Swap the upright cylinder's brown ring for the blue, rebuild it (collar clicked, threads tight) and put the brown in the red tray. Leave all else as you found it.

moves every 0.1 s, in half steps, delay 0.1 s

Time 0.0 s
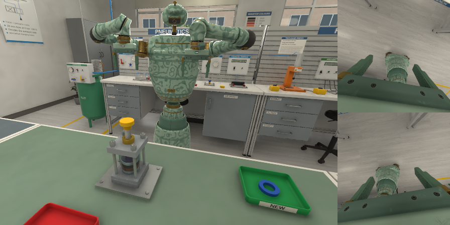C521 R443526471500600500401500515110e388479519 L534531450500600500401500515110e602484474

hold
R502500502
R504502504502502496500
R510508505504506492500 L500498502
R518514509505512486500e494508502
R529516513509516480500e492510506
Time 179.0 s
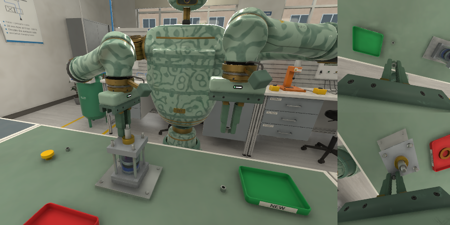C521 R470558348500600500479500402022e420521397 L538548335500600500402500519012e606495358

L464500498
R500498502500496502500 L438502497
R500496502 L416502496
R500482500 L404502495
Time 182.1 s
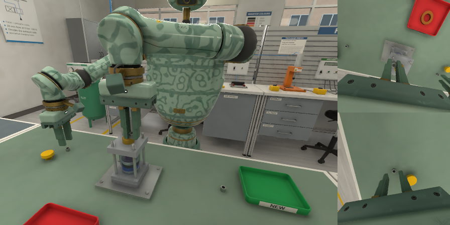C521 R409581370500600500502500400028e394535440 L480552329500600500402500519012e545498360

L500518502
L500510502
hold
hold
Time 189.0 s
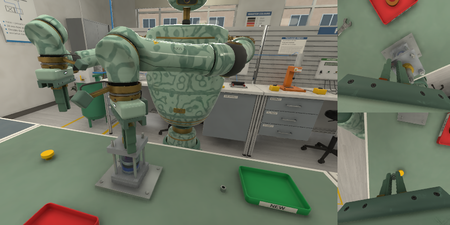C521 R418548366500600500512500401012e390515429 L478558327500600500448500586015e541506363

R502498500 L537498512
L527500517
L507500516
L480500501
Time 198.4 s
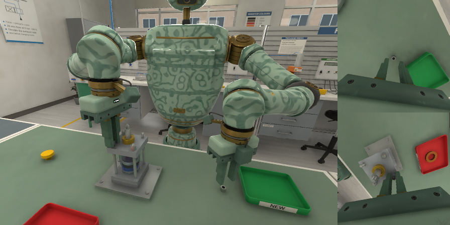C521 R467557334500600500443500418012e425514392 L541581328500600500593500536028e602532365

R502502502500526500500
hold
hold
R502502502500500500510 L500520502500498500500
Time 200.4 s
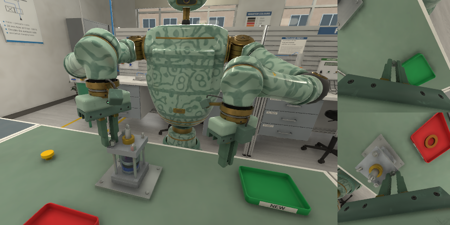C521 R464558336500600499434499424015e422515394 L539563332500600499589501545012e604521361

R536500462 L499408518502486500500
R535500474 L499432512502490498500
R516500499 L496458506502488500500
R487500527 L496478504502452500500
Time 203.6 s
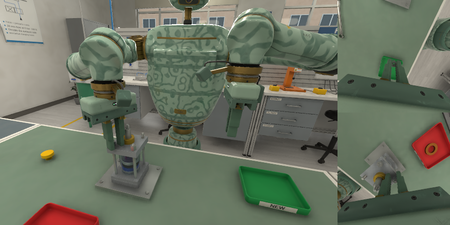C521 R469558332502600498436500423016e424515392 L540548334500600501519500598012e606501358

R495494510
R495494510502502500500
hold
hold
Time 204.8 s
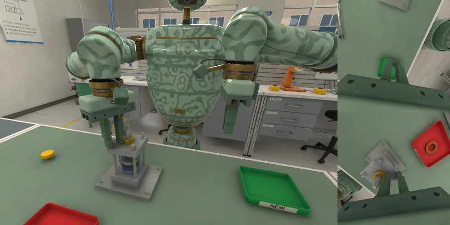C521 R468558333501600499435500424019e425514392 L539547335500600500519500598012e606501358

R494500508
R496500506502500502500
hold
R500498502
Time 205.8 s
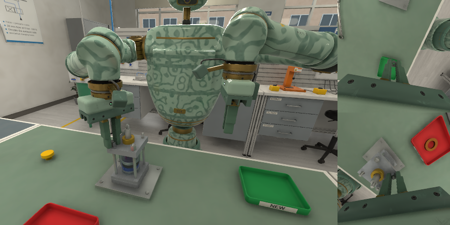C521 R467558334500600500435500424014e425514391 L538547335500600500519500598012e606501358

hold
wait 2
R502500502500546500500
R502500502498592500500
R502500502498610500500
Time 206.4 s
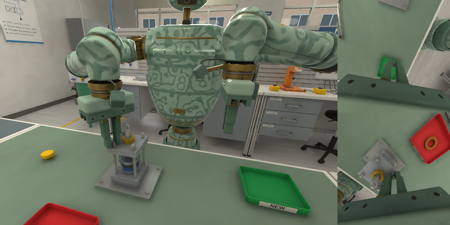C521 R467558334500600500419500441013e424512391 L539547335500600500519500598012e606501358

R502500502498612498500
R502500502498614498500e494480500
R502500502500614500500
R502500502500614500500
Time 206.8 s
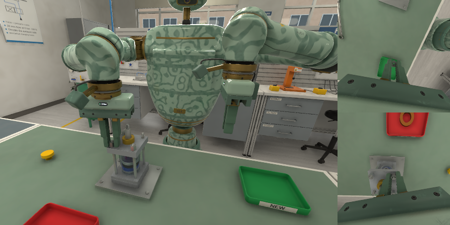C521 R467558334500600500402500519014e423507391 L539547335500600500519500598012e606501358

R502498502498606500500
R502498502498566500500
hold
R502498500500504500500
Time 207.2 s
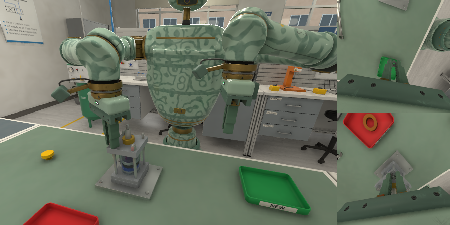C521 R467558334500600500431500572012e422503391 L539547335500600500519500598012e606501358

hold
hold
R502498500500546500500
R502498500500586500500
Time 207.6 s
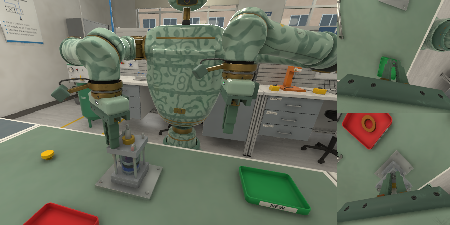C521 R467558334500600500440500580013e422502391 L539547335500600500519500598012e606501358

R500498500498566500500
R500498500498526500500
hold
hold
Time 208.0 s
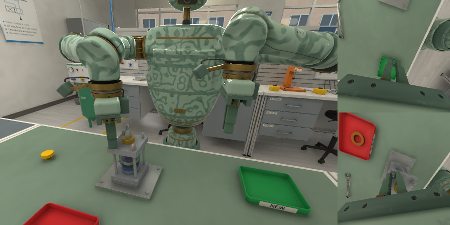C521 R467558334500600500466500594014e422500391 L539547335500600500519500598012e606501358

R500498500500500500510
R500498500500500500507
hold
hold
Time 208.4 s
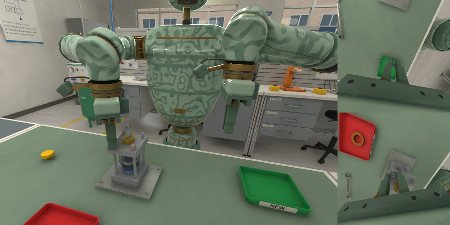C521 R467558334500600500466500594021e422500391 L539547335500600500519500598012e606501358

R500496502
R500478502
R500456502
R502432506500496500500e498468502
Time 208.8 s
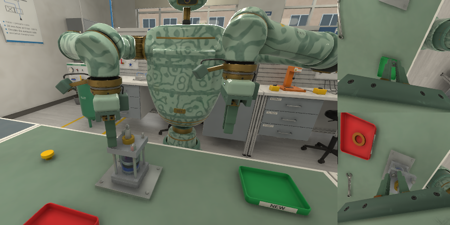C521 R467554334500600500466500594021e422497391 L539547335500600500519500598012e606501358

R505420516500492500500
R512440537500482500500
R517472555502470500500
R515516557502468500500
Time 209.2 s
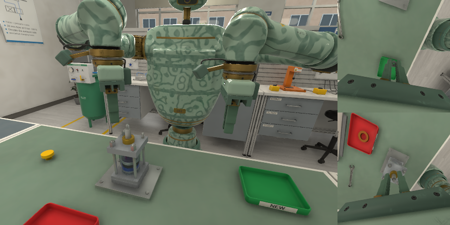C521 R469542341500600500454500589021e419491393 L539547335500600500519500598012e606501358

R512548549502474500500
R510552532502484500500
R505538514500486500500
R502520504500452500500
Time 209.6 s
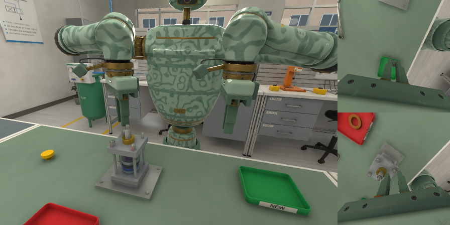C521 R471551348500600500441500581021e416497395 L539547335500600500519500598012e606501358

R500506502502412500500e500536500
R500502502502394500500
R500500500502390500500
R502498500502390500500
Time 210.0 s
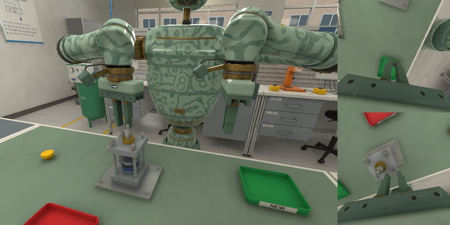C521 R471552348500600500402500521021e416504395 L539547335500600500519500598012e606501358

R502500502500390500500e508540500
R500500502500390500500
R498500502502388500500
R500500502502390500500e512532499
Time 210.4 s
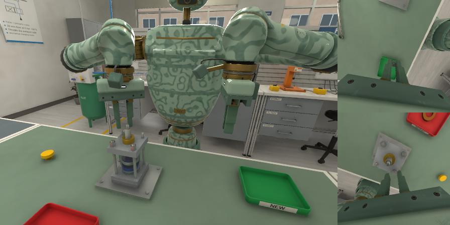C521 R471552348500600500419500442021e417511395 L539547335500600500519500598012e606501358

R502500502500390500500
R502500500500390500500
R500500500500390500500
R500500502502390500500e504508500
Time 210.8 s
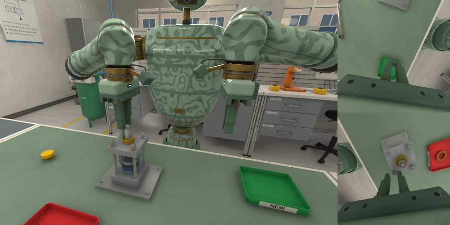C521 R471552348501600500488500401021e420518395 L539547335500600500519500598012e606501358

R500498502500396500500e500498498
R500498500500436500500
R500500500500478500500
hold
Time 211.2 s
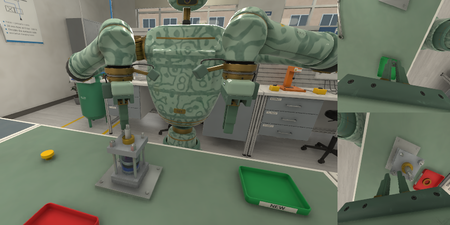C521 R471552348500600500537500407021e420518395 L539547335500600500519500598012e606501358

R500498502
hold
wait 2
R500512502
R498526502
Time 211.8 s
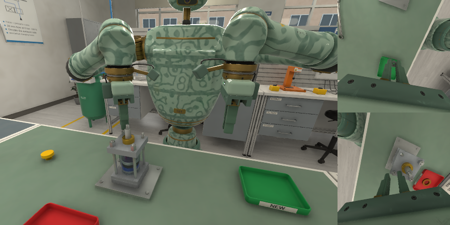C521 R471553348500600500536500407021e420519395 L539547335500600500519500598012e606501358

R498530502500498502500
R500524500
R500514500
hold
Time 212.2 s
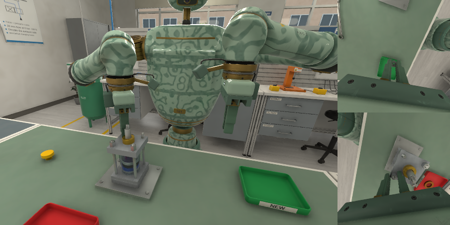C521 R471558348500600500537501407021e421523396 L539547335500600500519500598012e606501358

R500500502
R500500502500500500479
hold
hold
hold
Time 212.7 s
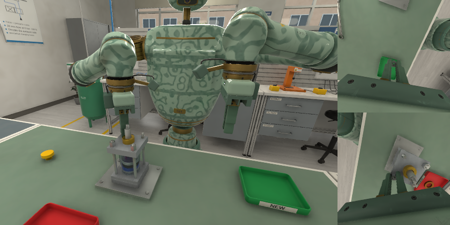C521 R470558348500600500537501407013e421523396 L539547335500600500519500598012e606501358

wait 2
R500498502498546500500
R500498502498594500500e488476499
R500498502498612500500
R500498502498612500500
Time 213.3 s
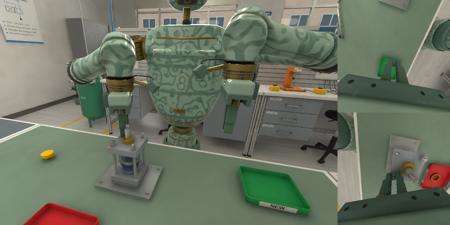C521 R471558348500600500494500400013e419519396 L539547335500600500519500598012e606501358

R498498502498612500500e488468499
R498498504500612500500
R498498504500614500500
R500498504498614500500e492470500
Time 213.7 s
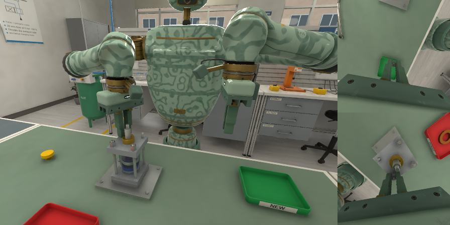C521 R470558348500600500423500436014e416512396 L539547335500600500519500598012e606501358

R500498504498614500500
R502496502498612500500
R502496500498612500500
R500496500498604500500e498474498
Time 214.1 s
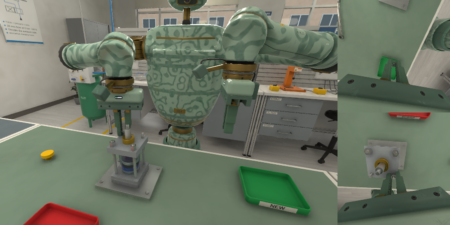C521 R470559348500600500401500515012e415505396 L539547335500600500519500598012e606501358

R500496500500566500500
R500496502500526500500
hold
hold
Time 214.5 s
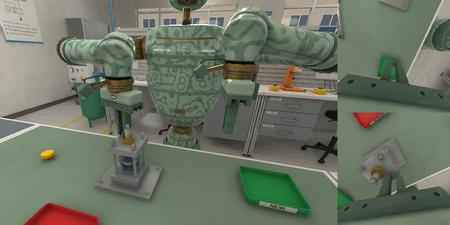C521 R470559348500600500415500552013e415503395 L539547335500600500519500598012e606501358

hold
hold
hold
R502494500
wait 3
R500494502500546500500
R500494500498586500500
R500494500498566500500
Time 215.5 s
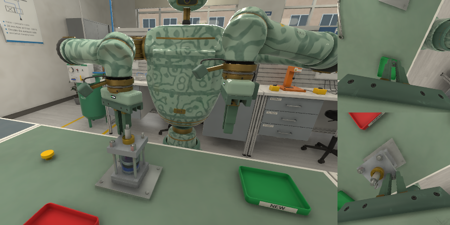C521 R470558348500600500429500570014e415500395 L539547335500600500519500598012e606501358

R502494502500524500500
hold
hold
R502496502500498500510
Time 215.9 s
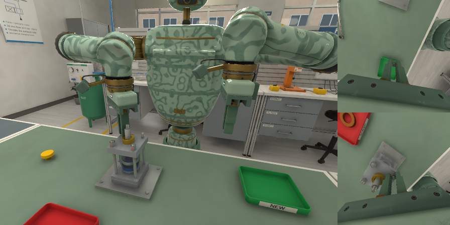C521 R470558348500600500444500583013e415499395 L539547335500600500519500598012e606501358

R502496502500498500508
hold
R500498502500500500500
R500500500500492500500
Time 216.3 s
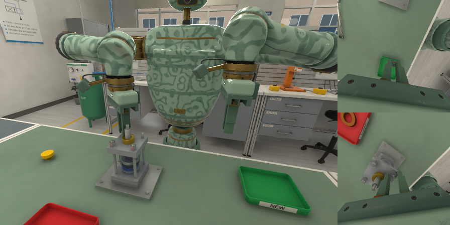C521 R471558348500600500443500582021e415499395 L539547335500600500519500598012e606501358

R500500500500454500500
R500500502500412500500
R500500502502392500500e502534502
R500500502502390502500
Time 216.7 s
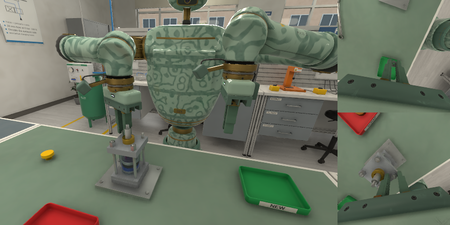C521 R471558348500600500414500550021e415504395 L539547335500600500519500598012e606501358

R500500502500390500500
R500500502500388500500
R500500502502388500500e506534500
R502498500502388502500
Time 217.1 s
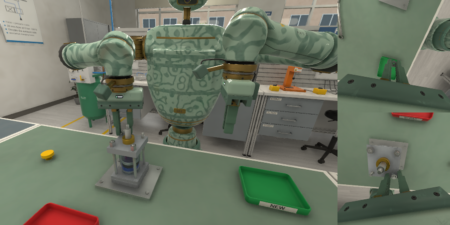C521 R470558348500600500405500470021e416510396 L539547335500600500519500598012e606501358

R500500500500390500500
R500500502500398500500e508530504
R500500502500436500500
R500498502500476500500
